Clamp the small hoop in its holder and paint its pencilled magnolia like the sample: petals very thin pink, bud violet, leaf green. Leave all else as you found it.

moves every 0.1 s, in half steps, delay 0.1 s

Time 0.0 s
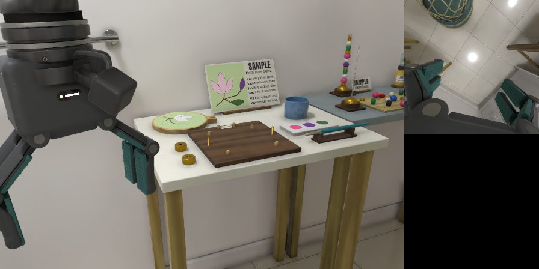C522 R469544317500600500420500440112e555468399

hold
B503500506
B510500521
R498502499 B518501538
R497504498 B522501548
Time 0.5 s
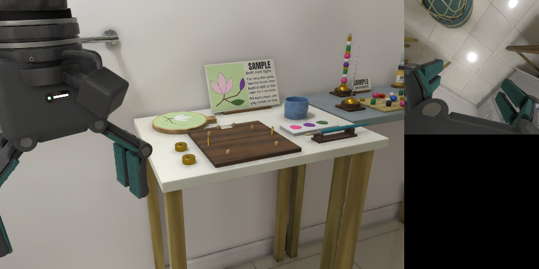C522 R465543311500600500424500435112e545468398

B521501545
R501498498 B515500531
B506500513
R503496502
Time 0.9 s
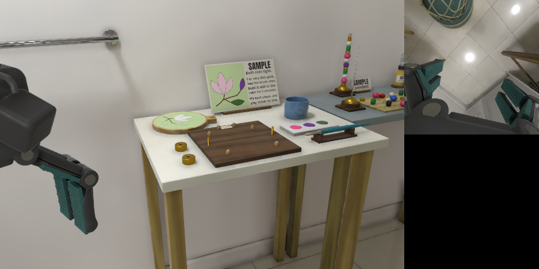C522 R459544300501600500430500428112e531468394

hold
hold
hold
hold
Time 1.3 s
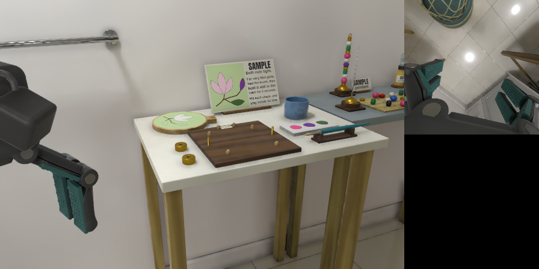C522 R459544301500600500430500428112e531468395

hold
R505502526500508500460
R511504556500518500460
R519506593500528500460
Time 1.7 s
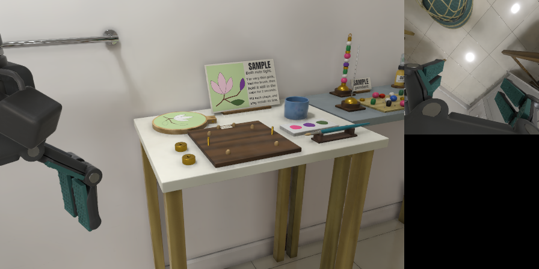C522 R460544306500600500426500433094e533467399

R525508618500536500460
R525510632500542500481
R526510635500542500500
R526512635500542500500
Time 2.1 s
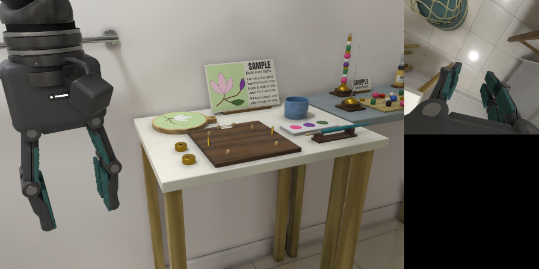C522 R466547336499600500408499460052e546466419

R527510633501542498500
R528510636501542498500
R526510635500542500500
R528512636500544500500
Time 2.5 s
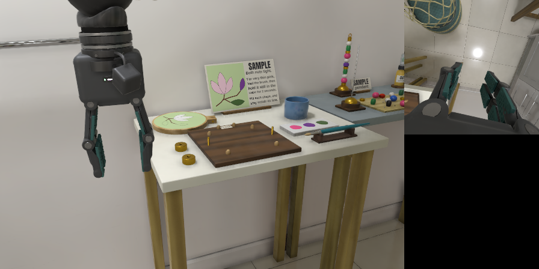C522 R472549365499600500400499491052e562465436

R528512636501544498500
R526510635501542498500
R525510632501542498500
R526510635500542500500
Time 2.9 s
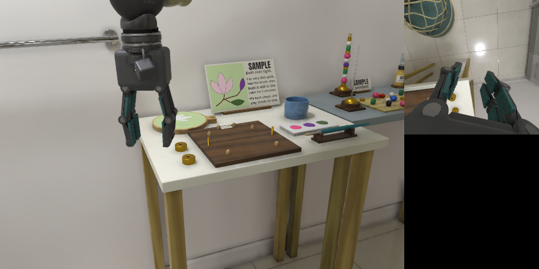C522 R477551391500600500402500519052e579465448

R527510633502542501500
R527512633503542499500
R526512630501542498500
R525512629500542500500
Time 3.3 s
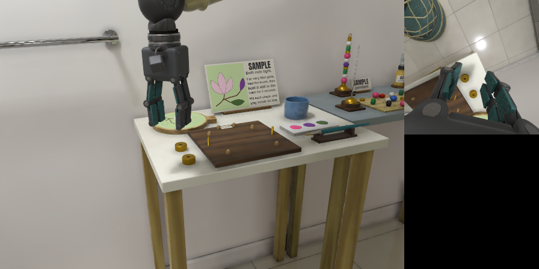C522 R483554419500600500412500548052e593467456

R526512628502540501500
R524512627502540501500
R523514624501538498500
R524516619501538498500
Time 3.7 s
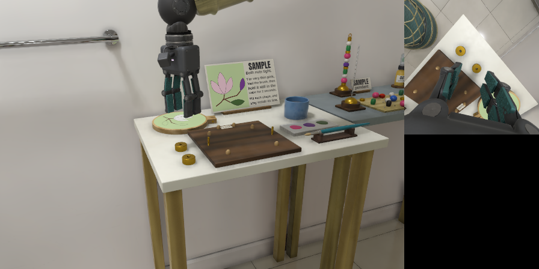C522 R489556447500600499430501572052e604470461

R523516617502538501500e532522517
R524516615502536501500
R522516614502536501500
R522516611503536499500
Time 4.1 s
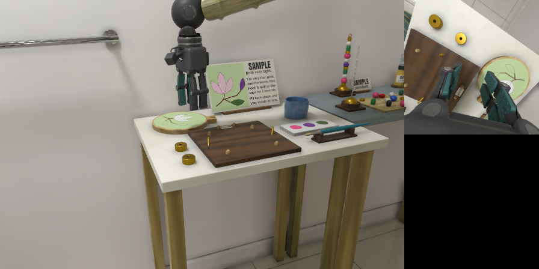C522 R494561475500600499456500590052e610474465

R521516608503534499500
R521516608502534501500
R521516604502534501500
R517514585500528500500
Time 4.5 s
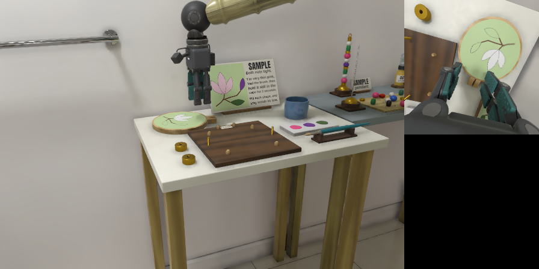C522 R499564495500600500477500597052e612478466

R511510558501518498500
R504504528503510499500
R500498507
hold
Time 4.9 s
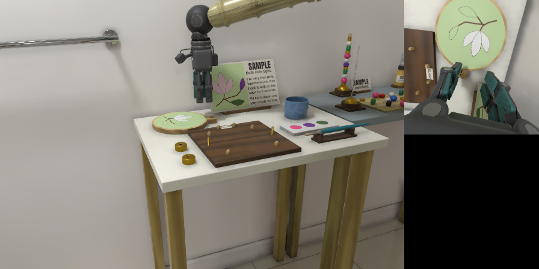C522 R500565504500600500487500599052e611480466

hold
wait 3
R498498496
hold
R498498499
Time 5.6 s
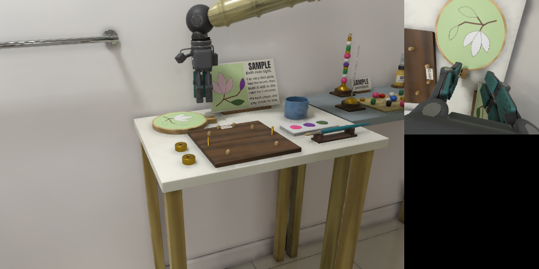C522 R500565503500600500486500599052e611480466

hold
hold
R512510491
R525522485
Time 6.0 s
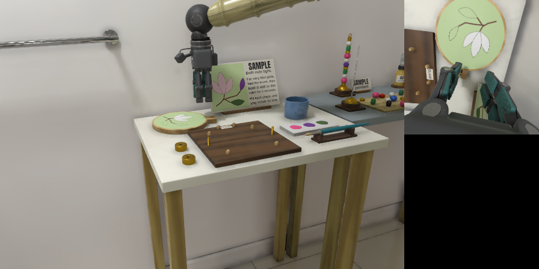C522 R502567502500600500486500599052e612480466

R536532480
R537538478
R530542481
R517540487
